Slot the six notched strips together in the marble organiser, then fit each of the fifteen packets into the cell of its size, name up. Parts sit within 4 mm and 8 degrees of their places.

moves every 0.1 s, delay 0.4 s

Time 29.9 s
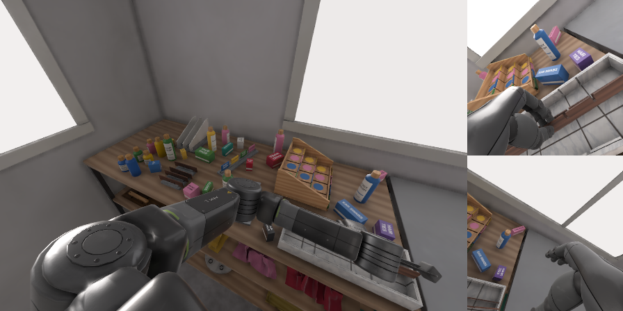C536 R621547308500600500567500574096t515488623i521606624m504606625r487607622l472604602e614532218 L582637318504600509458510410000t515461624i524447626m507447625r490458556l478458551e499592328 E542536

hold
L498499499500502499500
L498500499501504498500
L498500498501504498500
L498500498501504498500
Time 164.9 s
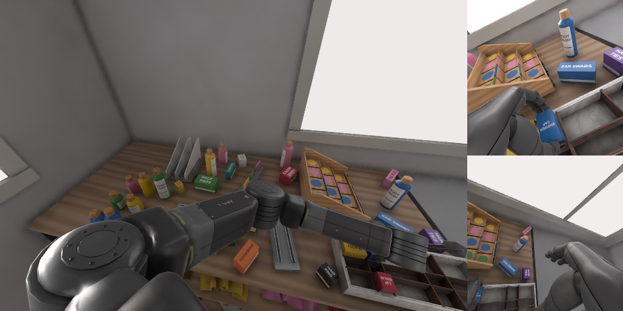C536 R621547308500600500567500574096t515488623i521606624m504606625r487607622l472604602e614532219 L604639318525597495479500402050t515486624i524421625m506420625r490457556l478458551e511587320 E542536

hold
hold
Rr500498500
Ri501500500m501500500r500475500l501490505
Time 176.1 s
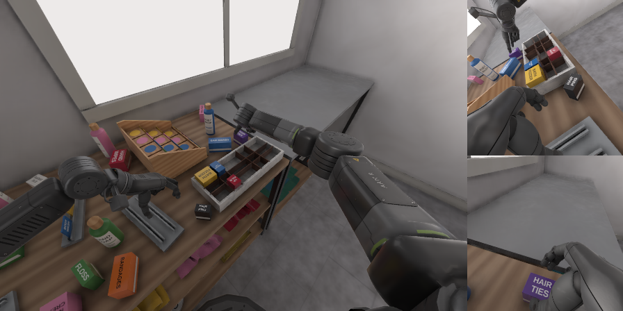C543 R507618422465587536572500569056t515511624i524582625m506583625r490540566l479539559e556569326 L444617322510599491436500423077t515499624i524407625m507408625r490459566l479461560e373584250 E485540

hold
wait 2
R501505499
R501511499501500500500
R501516499
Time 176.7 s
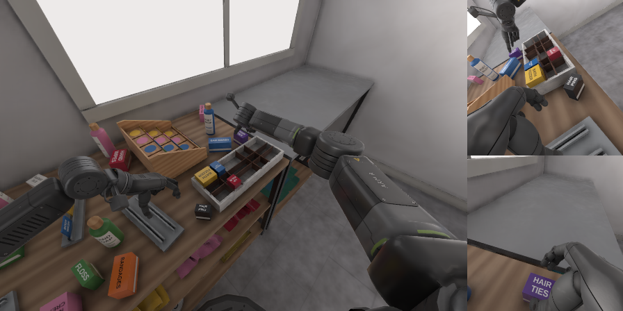C543 R507617421465587536572500569056t515511624i524582625m506583625r490540566l479539559e556569326 L444617322510599491436500423077t515499624i524407625m507408625r490459566l479461560e373584250 E485540

R501514499
R500511499
R500507499
hold
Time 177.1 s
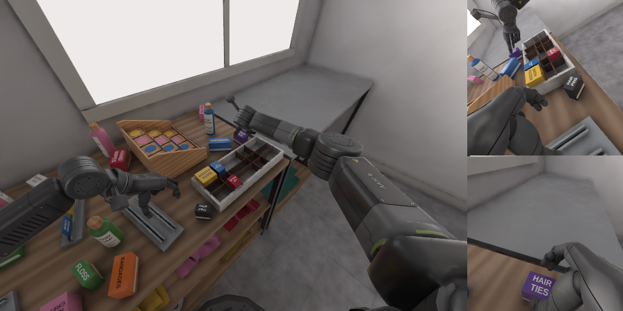C543 R507620422465587536572500569056t515511624i524582625m506583625r490540566l479539559e556570326 L444617322510599491436500423077t515499624i524407625m507408625r490459566l479461560e373584250 E485540

R501500499
hold
hold
hold
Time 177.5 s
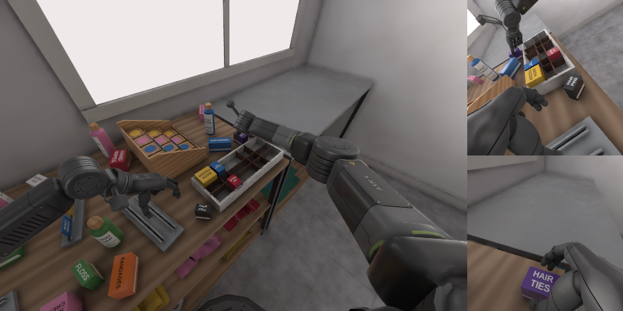C543 R507624422465586536572500569056t515511624i524582625m506583625r490540566l479539559e555572325 L444617322510599491436500423077t515499624i524407625m507408625r490459566l479461560e373584250 E485540

Rt500503500i500497500m500497500
Rt500509500i500491500m500492500
Rt500512500i500488500m500488500
Rt500511500i500489500m500489500
Rt500502500i500499500m500499500
Rt500506499i499499500m500500499r500500498l500501498
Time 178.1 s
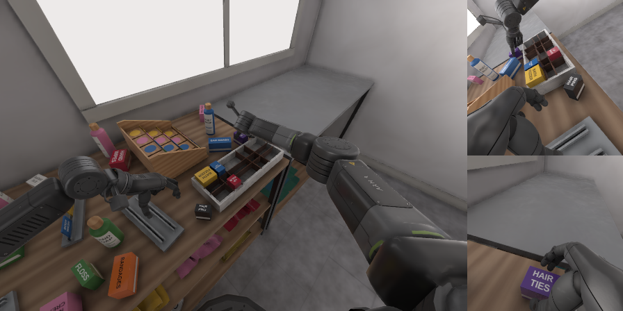C543 R507625422465586536572500569053t515513624i524581625m506581625r490540566l479539559e555572325 L444617322510599491436500423077t515499624i524407625m507408625r490459566l479461560e373584250 E485540

R500497499t501511498i499498499m500498498r500500497l501500497
R500491499t501509498i499496499r500500497l501500497
R500483499500499500500t501510499i500493499m500493499r500500497l501500497
R501474499500494500500r500500497
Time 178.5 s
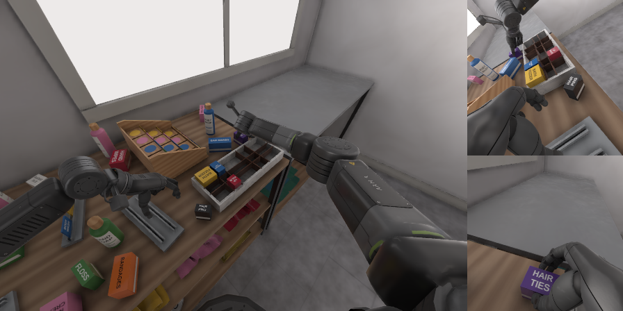C543 R507625422465586536572500569039t515519624i524573626m506573626r490540566l479539559e555572325 L444617322510599491436500423077t515499624i524407625m507408625r490459566l479461560e373584250 E485540

R501468497500488500500t501510498m500494499r500500497l500500498
R500461492500483501500t501511498r500500497l500500498
R498456486500480501500
R497458478500479500500i499495499r500501497l500501498
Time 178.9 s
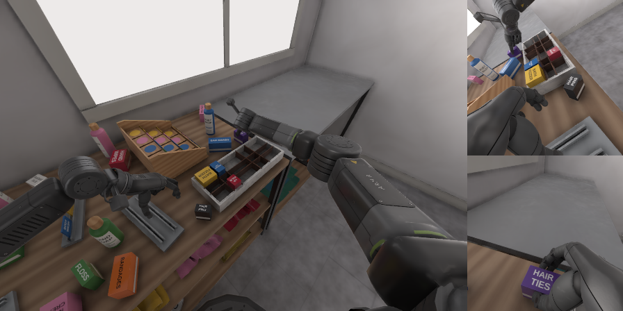C543 R507621422465586536571500570036t515521624i524573625m506573625r490540562l479539555e556571325 L444617322510599491436500423077t515499624i524407625m507408625r490459566l479461560e373584250 E485540

R495462472500478500500
R493471464500478500500
R491477460500479501500
R490484456500478500500r500501499l500501499
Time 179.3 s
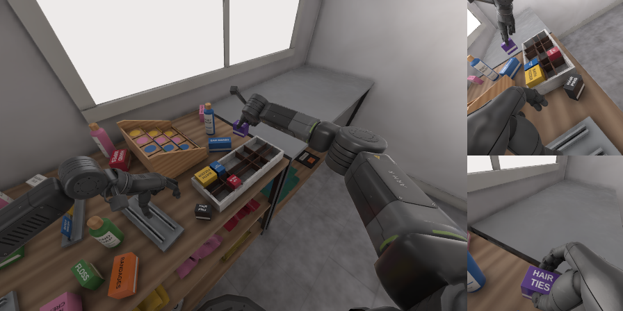C543 R506606418458586528554500584036t515521624i524572625m506572625r490540559l479539553e565565325 L444617322510599491436500423077t515499624i524407625m507408625r490459566l479461560e373584250 E485540

R490488454500478500500
R490494453499478500500
R489497452499479500500r499502499l500501500
R488500452499478500500
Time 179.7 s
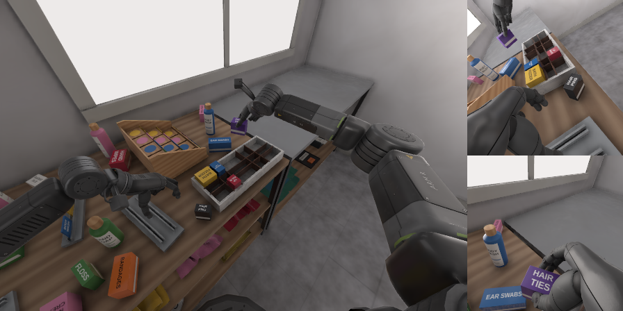C543 R503596404452586515529499596036t515521624i524572625m506572625r490541557l479540552e578561322 L444617322510599491436500423077t515499624i524407625m507408625r490459566l479461560e373584250 E485540

R488502452500478500500
R489504452500478501500
R489505452500478501500
R489506453499478500500
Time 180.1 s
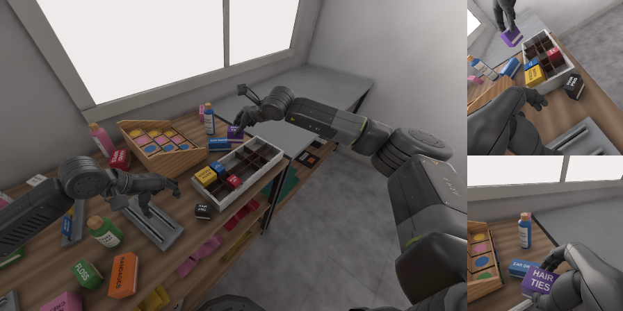C543 R499594386450587501501500600036t515521624i524572625m506572625r490543556l478542551e588560317 L444617322510599491436500423077t515499624i524407625m507408625r490459566l479461560e373584250 E485540

R488508454499479500500
R489510454500479500500
R489511455500479500500
R489512457500478500500
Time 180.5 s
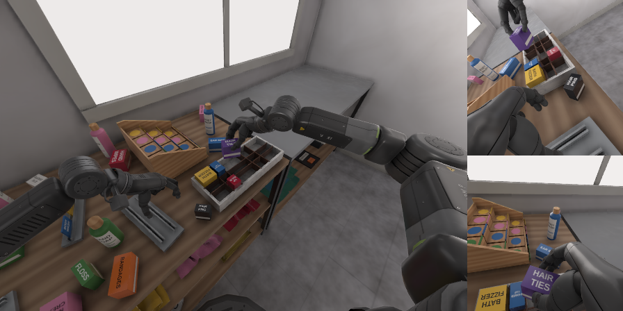C543 R494596365452587485469500595036t515521624i524572625m506572625r490543556l478542551e595562313 L444617322510599491436500423077t515499624i524407625m507408625r490459566l479461560e373584250 E485540

R490514461499479500500
R493517472500483500500
R496520483500488500500
R498518493500493500500
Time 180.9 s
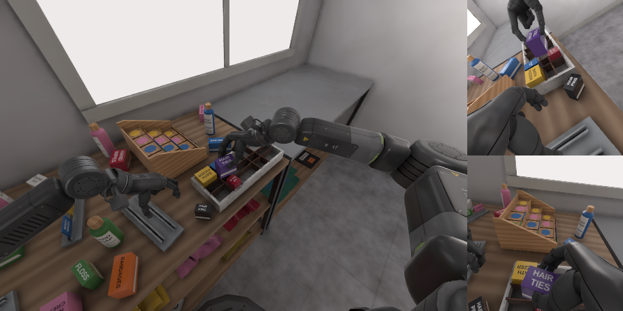C543 R491600350458587474447500585036t515521624i524572625m506572625r490543556l478542551e597563311 L444617322510599491436500423077t515499624i524407625m507408625r490459566l479461560e373584250 E485540

R499516497
R500509499
hold
hold
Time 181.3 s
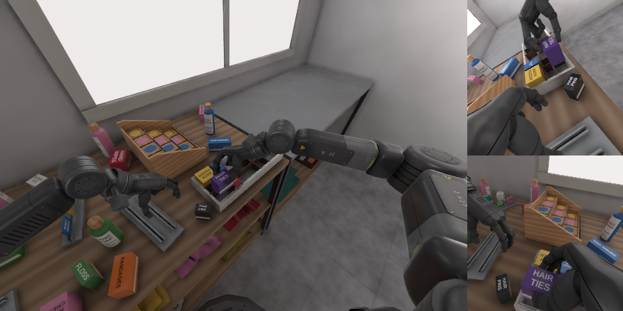C543 R488607340464587465430500572036t515521624i524572625m506572625r490543556l478542551e596566311 L444617322510599491436500423077t515499624i524407625m507408625r490459566l479461560e373584250 E485540

hold
R500500499
R500502498500500501500
R500504498
R500505498
R500505499
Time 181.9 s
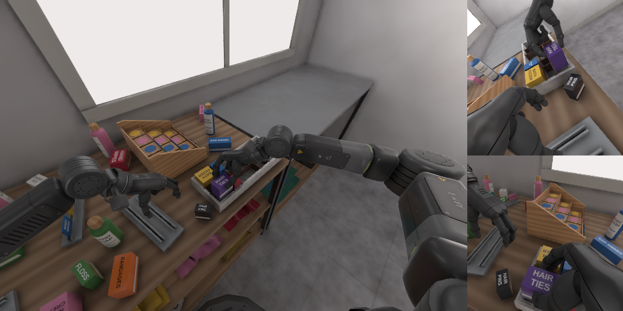C543 R488611340465587465429500571036t515521624i524572625m506572625r490543556l478542551e596569311 L444617322510599491436500423077t515499624i524407625m507408625r490459566l479461560e373584250 E485540

R500505499
R500505499
R500505499
R500505499
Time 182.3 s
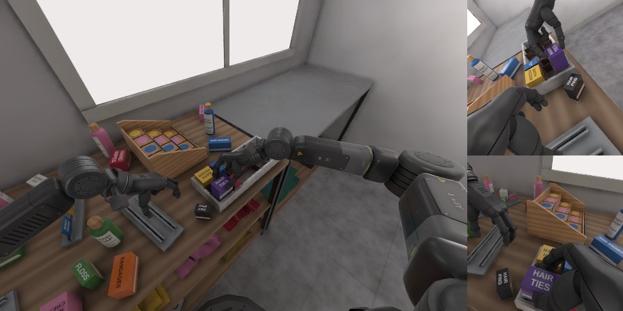C543 R488613339464586464429500570036t515521624i524572625m506572625r490543556l478542551e596570311 L444617322510599491436500423077t515499624i524407625m507408625r490459566l479461560e373584250 E485540

R500505500e500499500
R500505500
R500505500
R500505499
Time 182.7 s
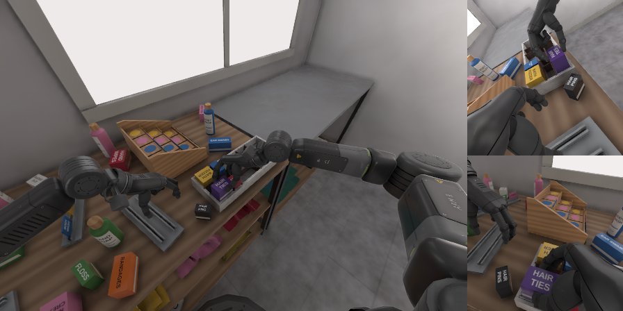C543 R488615339464586464429500570036t515521624i524572625m506572625r490543556l478542551e596570311 L444617322510599491436500423077t515499624i524407625m507408625r490459566l479461560e373584250 E485540

R500505499
R500505499
R500505499
R500505498
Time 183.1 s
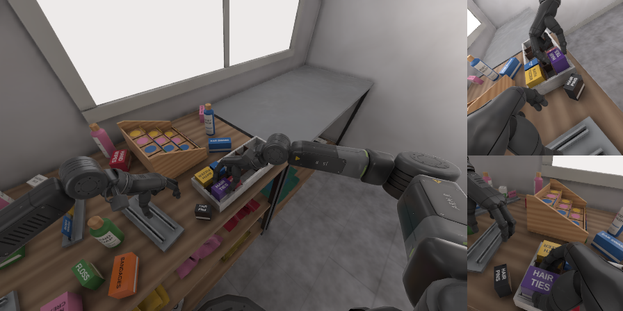C543 R488617340464586464429500570036t515521624i524572625m506572625r490543556l478542551e596571311 L443618322510599491436500423077t515499624i524407625m507408625r490459566l479461560e373584250 E485540

R500505499
R500504499
hold
hold
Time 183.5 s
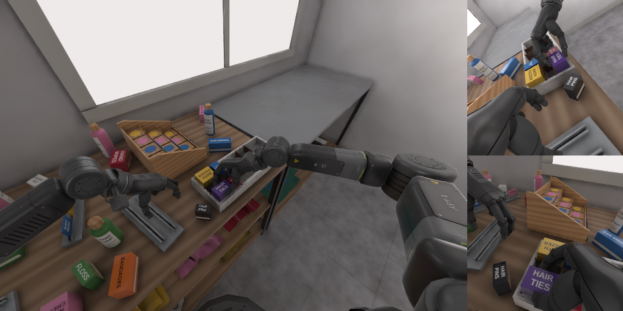C543 R488620340464586464429500570036t515521624i524572625m506572625r490543556l478542551e595572311 L444618322510599491436500423077t515499624i524407625m507408625r490459566l479461560e373584250 E485540

E503500
E519500
E548500
E581500
E606500
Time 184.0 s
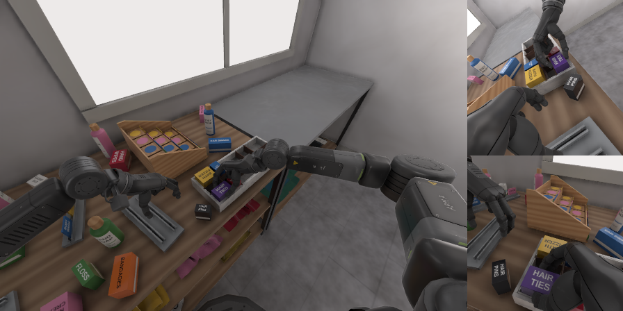C543 R488622340464586464429500570036t515521624i524572625m506572625r490543556l478542551e595573311 L444618322510599491436500423077t515499624i524407625m507408625r490459566l479461560e373584250 E485540

E611500
E596500
E564500
hold
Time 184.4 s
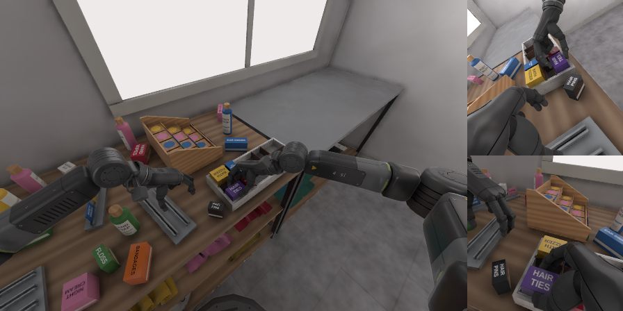C543 R504621339459586470440500580036t515521624i524572625m506572625r490543556l478542551e606572295 L458618329509599490425500433077t515499624i524407625m507408625r490459566l479461560e377584268 E493540

hold
hold
hold
hold
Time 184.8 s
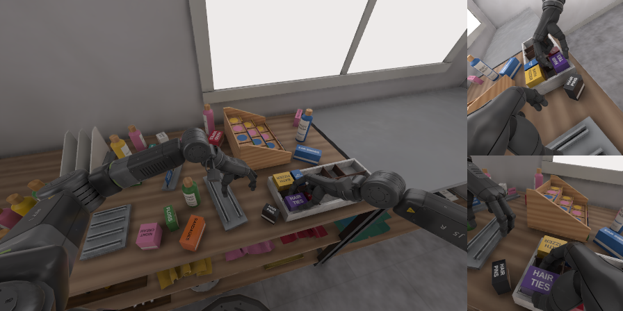C543 R549621325451586490479500598036t515521624i524572625m506572625r490543556l478542551e623572242 L503618336504599487404500471077t515499624i524407625m507408625r490459566l479461560e404584314 E518540

hold
R500499499t500509498i500496499m499497499 L497494499501504499500
Rt500503500i500498500m500499500 L494489498501509499500
R500498499t500499500i500501500m500501500 L485484496501515500500
Rt500499500 L478483493501519500500
Rt500498500i500502500m500502500 L471483492502521500500
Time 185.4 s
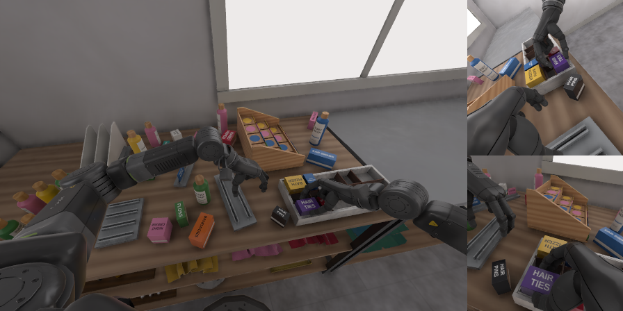C543 R552621324450586491482500598036t515521624i524572625m506572625r490543556l478542551e623572239 L506618335503599487404500474077t515499624i524407625m507408625r490459566l479461560e407584317 E520540

R499497499t500498500i500502500m500502500 L469484491502521500500
R499489499t500495500i500505500m500505500r500499501l500500501 L467485491502521500500
R500479499t500491500i500510500m500510500r500498504l501498503 L467486491501522500500
R504469496501500497500t500487500i500513500m500513500r500499503l501497504 L466487491501522500500
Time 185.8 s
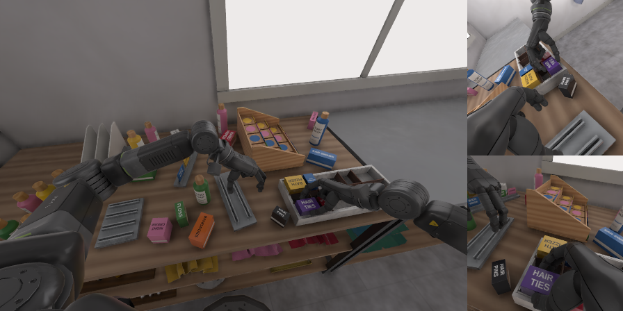C543 R552621324450586491482500598039t515519625i524574626m506574625r490543556l478542551e623572239 L501613334502599488401500490077t515499624i524407625m507408625r490459566l479461560e404581316 E520540

R509464491501500492500r500499506l500499504 L465488491502522500500
R518460485502500487500l500500503 L464489491502522500500
R525460479503500484500l500500503 L465491490502522499500
R530462475503500483500r500500502 L465493491501521499500
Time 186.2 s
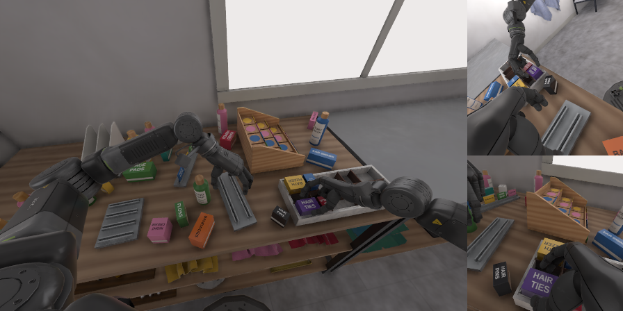C543 R552618324450586491482500598051t515514625i524580626m506580626r490542557l478541552e624571239 L489607331499600491402501518077t515499624i524407625m507408625r490459566l479461560e397577313 E520540

R531463474503500482500r500500502l501500502 L465495490501521499500
R532464473503499482500r500500502 L464497491501522500500
R532467474502499483500 L465501491501522500500
R529472476502499485500l500499501 L466506492501522499500
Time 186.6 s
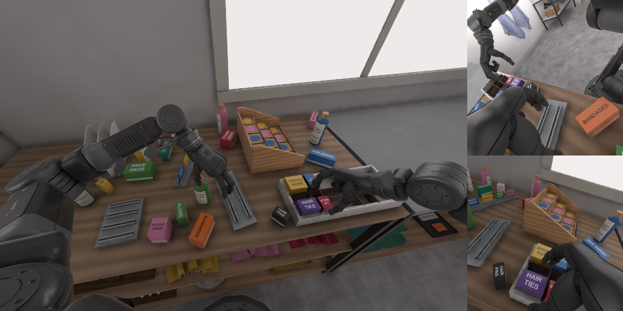C543 R559604319463593494483500598070t515504625i524589626m506589625r490541563l478540557e627563234 L475604328498600494411501546077t515499624i524407625m507408625r490459566l479461560e391574310 E520540

R524479481502500488500r500499501 L469512492501521499500
R516486486501500491500 L474520493501521499500
R510492492500500494500 L480525495501521499500
R505497496500499497500 L487525497500519499500
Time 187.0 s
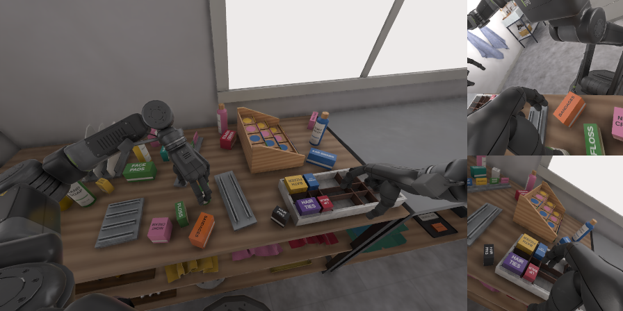C543 R572591310486599498482499598070t515504625i524589626m506589625r490541565l479540559e629555224 L462603325498600497428500569077t515499624i524407625m507408625r490459566l479461560e386571306 E520540

L493522499500515499500
L498517499500511499500
L500511499501507500500
L500505499
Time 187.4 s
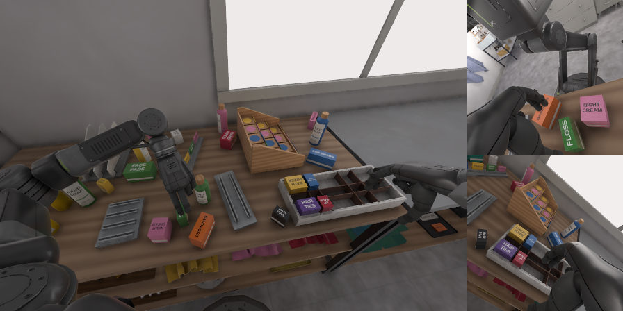C543 R579585304499600500482500598070t515504625i524589626m506589625r490540566l478539560e630552218 L452609323499600499449500586077t515499624i524407625m507408625r490459566l479461560e382572302 E520540

hold
L500500500500500500500
hold
hold
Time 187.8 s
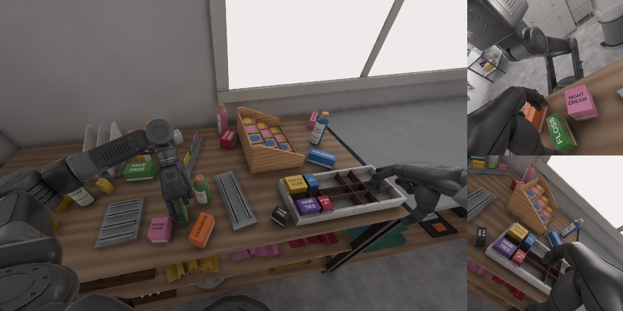C543 R580585304500600500481500598070t515504625i524589626m506589625r490540566l478539560e630552217 L450617322500600499464501593077t515499624i524407625m507408625r490459566l479461560e384574302 E520540

hold
hold
R500500500 L500499500
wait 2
L500506500
L500512500
L500516499
L500515499501500500500e499500499
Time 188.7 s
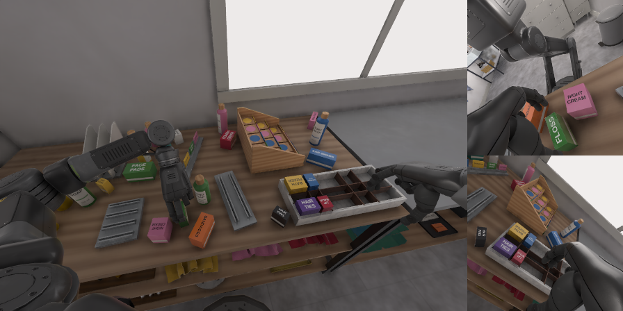C543 R580585304499600500482500598070t515504625i524589626m506589625r490540566l478539560e630552217 L450617322500600499465500594077t515499624i524407625m507408625r490459566l479461560e384575303 E520540

L500512499
L500507500
hold
hold
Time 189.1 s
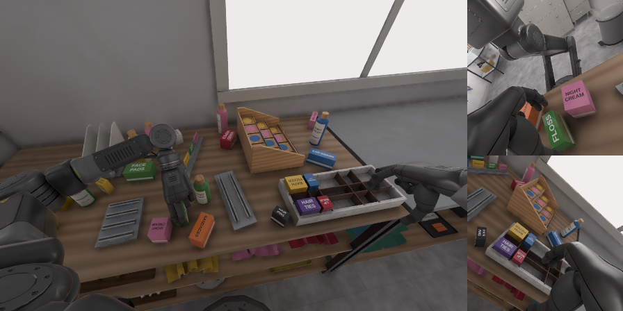C543 R580585304499600500482500598070t515504625i524589626m506589625r490540566l478539560e630552217 L450621322500600499465501594077t515499624i524407625m507408625r490459566l479461560e384576302 E520540

hold
Lt500497500i500503500m500503500
Lt500491500i500509500m500508500
Lt500488500i500513500m500512500
